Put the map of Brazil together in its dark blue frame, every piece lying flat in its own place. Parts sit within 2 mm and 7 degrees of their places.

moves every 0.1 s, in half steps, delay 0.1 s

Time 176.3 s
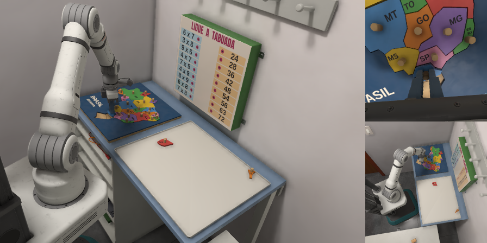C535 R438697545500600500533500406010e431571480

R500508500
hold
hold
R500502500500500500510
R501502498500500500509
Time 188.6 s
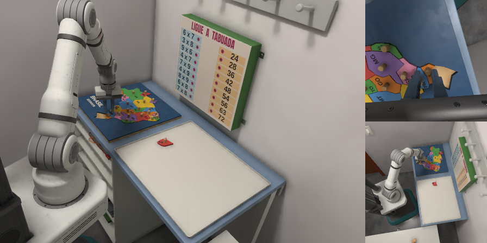C535 R438691537500600501405500468019e431565472

R590480451
R603490445
R609496443498498499500
R610500441
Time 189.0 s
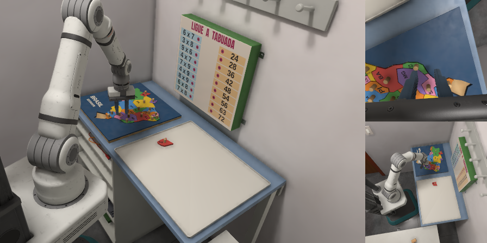C535 R456686527499600501405500468030e439561464

R610502441
R610504441
R610506441
R606512444
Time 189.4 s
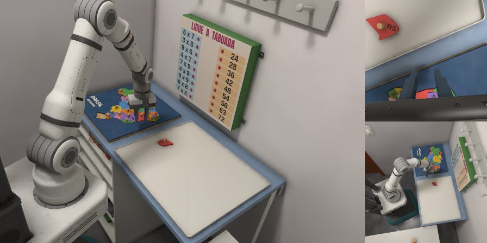C535 R479687514499600501406499467030e449560459

R599516447499498497500
R581520456
R558520468
R532516483500500500500
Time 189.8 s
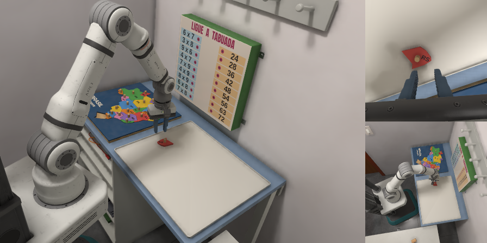C535 R500690503500600501406500466030e460562455

R515510494
hold
R500500500
hold
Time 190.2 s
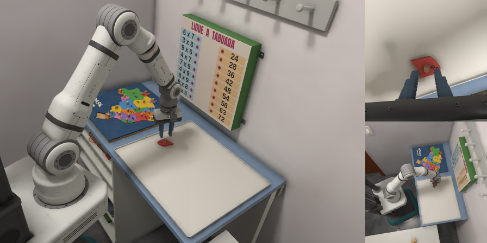C535 R505692501500600501406500466030e464564455

hold
R498512499
R497524501
R497532501
R500532500500500500470
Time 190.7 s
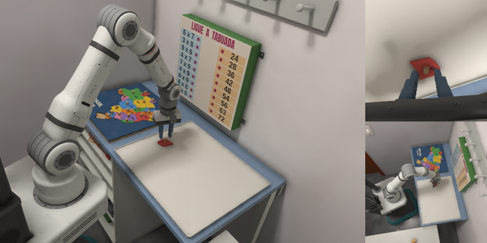C535 R504695501500600501406500466030e464565456

R500522500
R500512500
hold
hold
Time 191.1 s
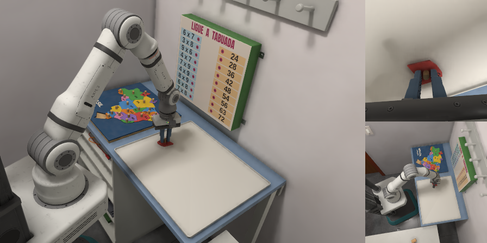C535 R504700501500600500406500466012e467567459

hold
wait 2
R500490500
R500480500
R498466499500498500500
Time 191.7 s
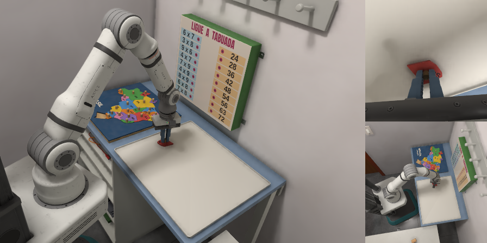C535 R504699501500600500406500466010e466567458

R495456502500494500500
R478452511500480500500
R459454521500464500500
R433462534500442500500
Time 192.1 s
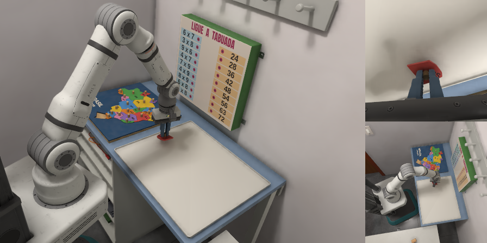C535 R502691502500600501409500460010e462563455

R412474545500422500500
R397488551500412500500
R395496554499408502500
R395500554499406502500
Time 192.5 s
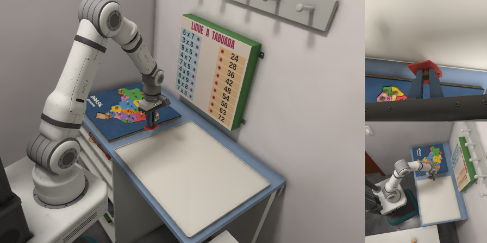C535 R485685511500600501441501419010e451559456

R393502553499406502500
R393500553500406500500
R393500553500406500500
R395504554501406503500
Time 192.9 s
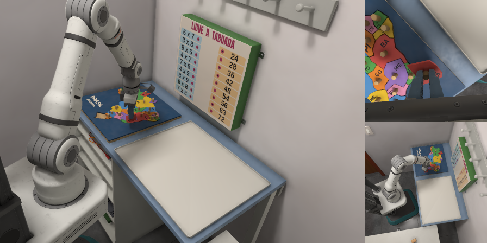C535 R462685522500600500508500400010e441559461

R395508554501406503500
R398512554499410502500
R402516549500414500500
R422518539502430501500
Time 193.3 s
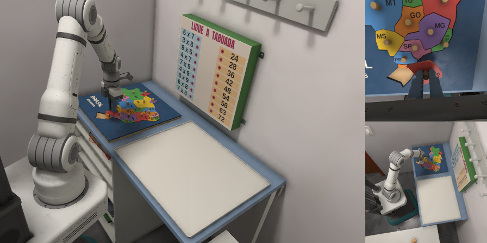C535 R439686534500600500570500428010e431562468

R443516528501450503500
R469512515499472502500
R487510507500488500500
hold
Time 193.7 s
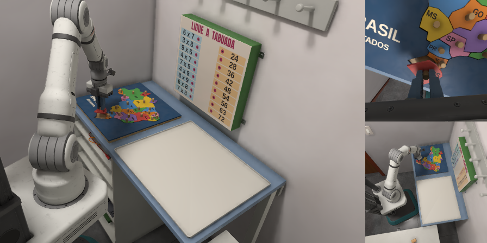C535 R426690540500600500592500461010e425566474

hold
hold
R500506500
R498514499
